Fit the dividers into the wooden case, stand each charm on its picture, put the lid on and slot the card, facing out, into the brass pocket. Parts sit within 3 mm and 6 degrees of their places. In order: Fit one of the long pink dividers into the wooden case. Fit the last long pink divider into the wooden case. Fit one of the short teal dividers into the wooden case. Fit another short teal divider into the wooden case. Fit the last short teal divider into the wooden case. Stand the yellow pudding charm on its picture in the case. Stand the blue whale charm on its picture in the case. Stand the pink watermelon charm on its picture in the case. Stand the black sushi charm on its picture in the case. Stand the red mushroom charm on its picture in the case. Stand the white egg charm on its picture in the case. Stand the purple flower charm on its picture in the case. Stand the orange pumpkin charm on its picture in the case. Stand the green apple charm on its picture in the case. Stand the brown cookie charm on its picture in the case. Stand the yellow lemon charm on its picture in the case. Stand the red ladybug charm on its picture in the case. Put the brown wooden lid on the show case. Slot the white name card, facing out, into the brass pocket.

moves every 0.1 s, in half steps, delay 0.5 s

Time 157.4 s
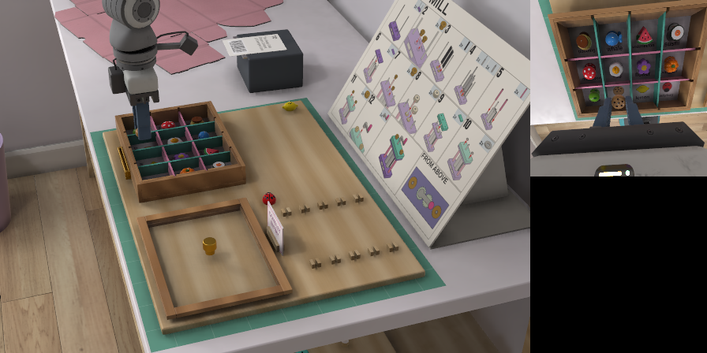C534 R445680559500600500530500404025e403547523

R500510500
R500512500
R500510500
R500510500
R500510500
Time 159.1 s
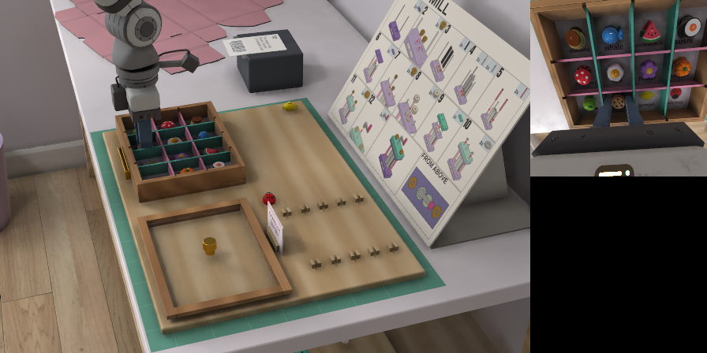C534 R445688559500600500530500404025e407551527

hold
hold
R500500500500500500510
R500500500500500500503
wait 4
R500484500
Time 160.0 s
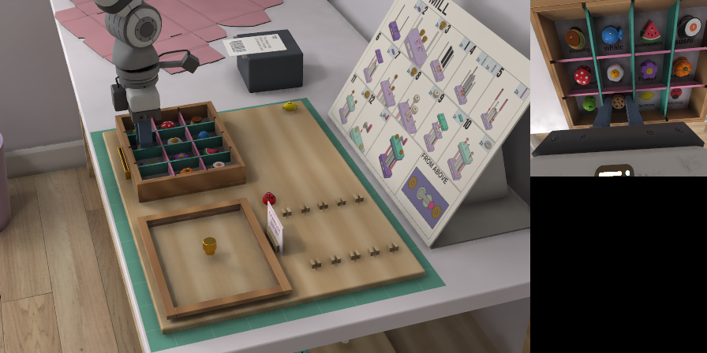C534 R445688559500600500530500404025e407551527

R500468500
R500456500
R504454502
R522470514
R544490527500502500503
R571500543500504500500
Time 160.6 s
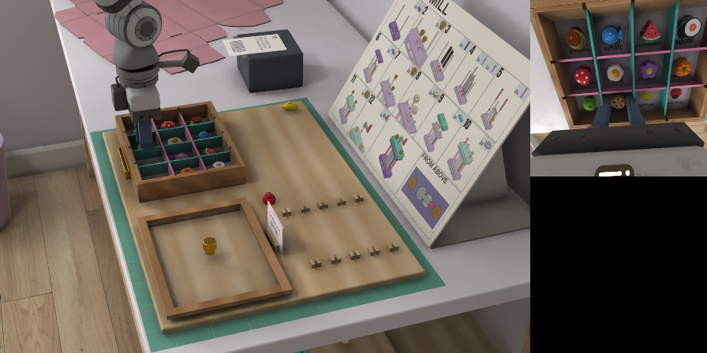C534 R445687559500600500530500404028e406550526

R591500555500504500500
R601500561500504500500
R605502563500506500500
R605502563
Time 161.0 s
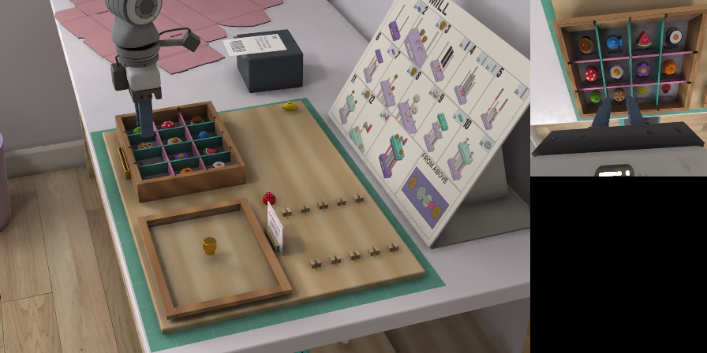C534 R446678560500600501530501404028e403547523

R605500563500504498500
R605500563500506498500
R605500561
R599502559502504498500
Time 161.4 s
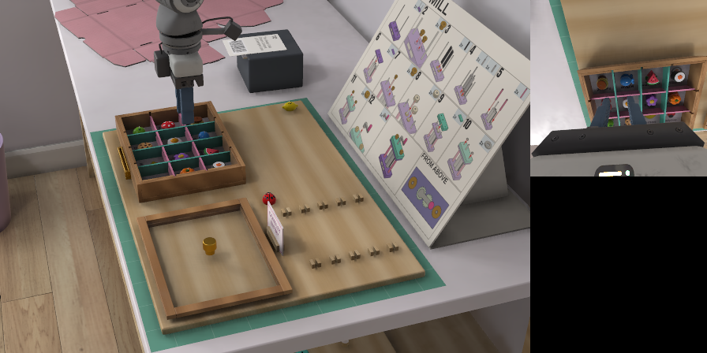C534 R465678572500600500527500404031e413556529

R589504553502504498500
R564516539
R536526522500502498500
R516520510
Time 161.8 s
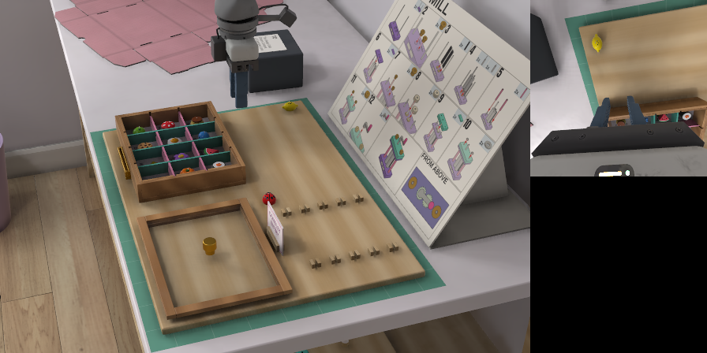C534 R485678584500600500524500403031e425573537

R504510504
R500506502
hold
hold
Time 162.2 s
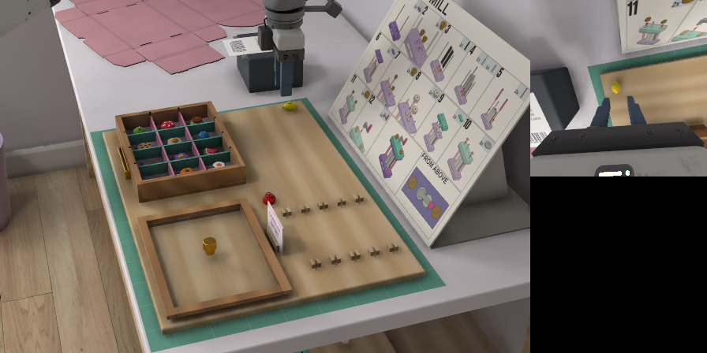C534 R506680596499600500521500402031e435596543

hold
hold
hold
R500512498
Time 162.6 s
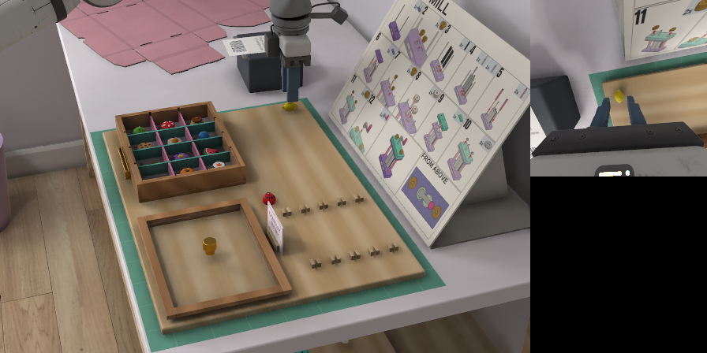C534 R508683598500600500520500402031e436601544

R502524498
R502528498
R500522498
R498516500
R500508500
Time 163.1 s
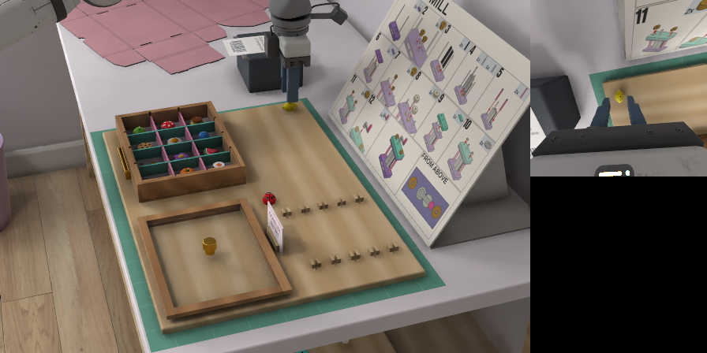C534 R508683598500600500520500402031e436601544

R500504500
hold
R500500500500500500482
hold
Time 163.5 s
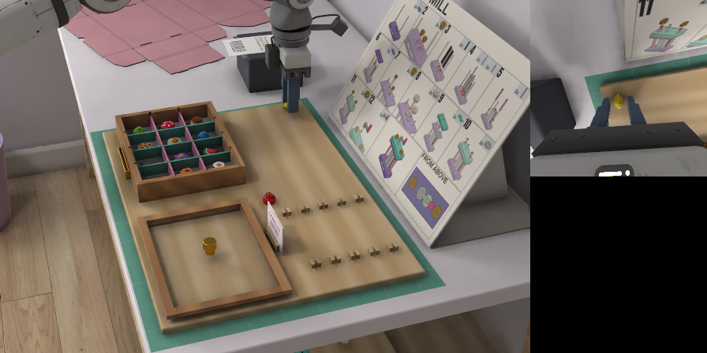C534 R508688598500600500520500402031e437604544

hold
hold
hold
hold
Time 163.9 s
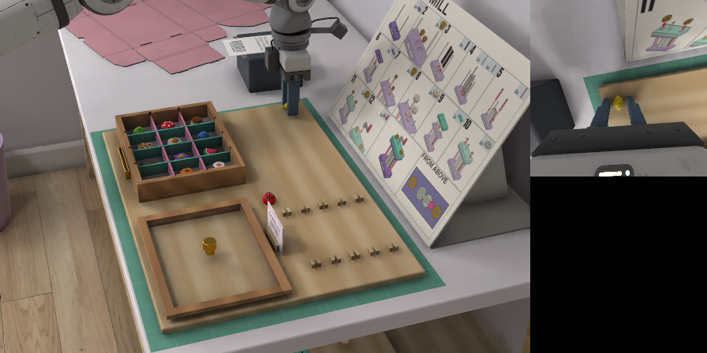C534 R508690598500600500520500402031e437605544

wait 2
R498484500
R494466496500504500500
R478444482500516500500
R458438465500530500500
R433454443500546500500
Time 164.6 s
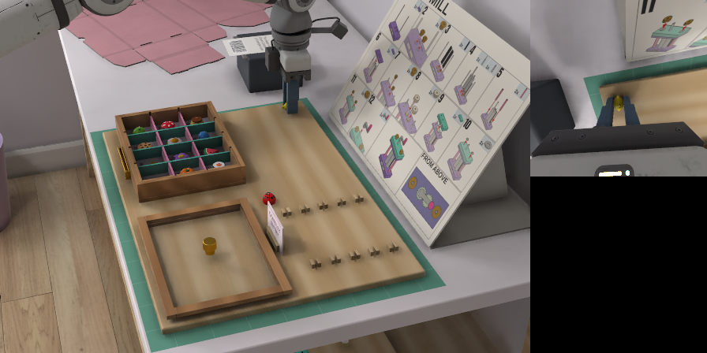C534 R508690598500600500520500402018e437605544

R413480427500560502500
R403496417500568502500
R401500415498570502500
R399500415498570502500
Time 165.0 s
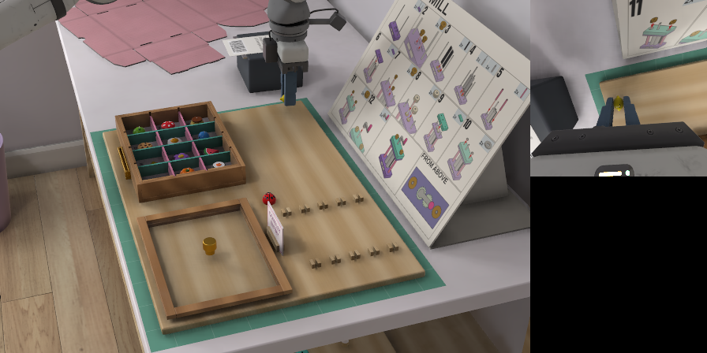C534 R507685597500600500517500402018e435597543

R399500415498570500500
R399500415498570500500
R399500415498570502500
R405500419498566502500
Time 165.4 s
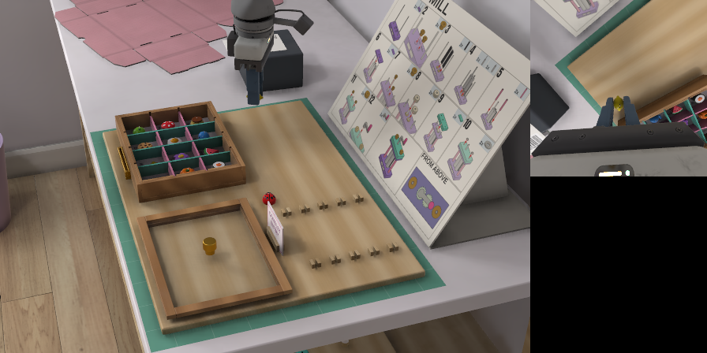C534 R489677582500600501473501404018e425571534

R415500429498560502500
R441506449500544502500
R466512470500524500500
R486512488498510500500
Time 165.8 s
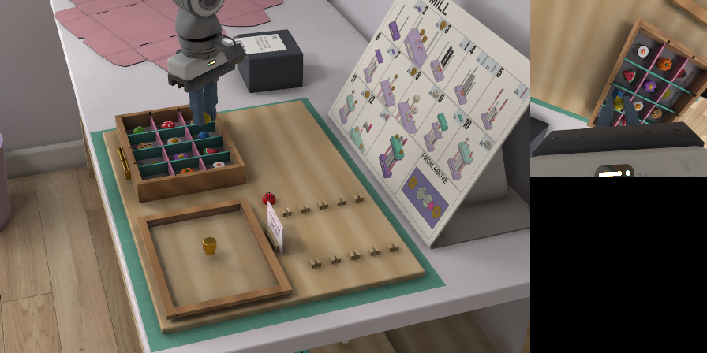C534 R471677565501600501433501425018e413554524

R494510498
hold
R500504500
hold
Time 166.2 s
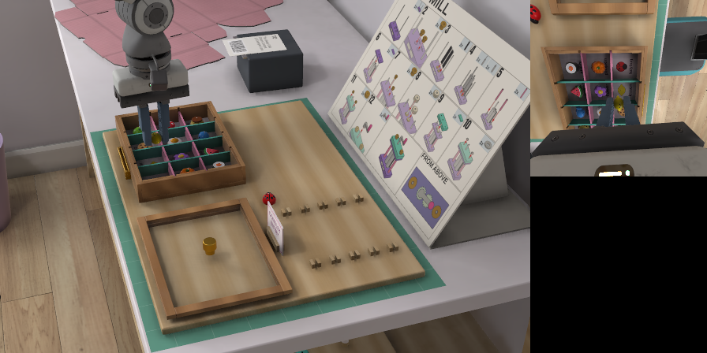C534 R450678548500600501406500466018e404545517

hold
hold
R502514500
R502528502
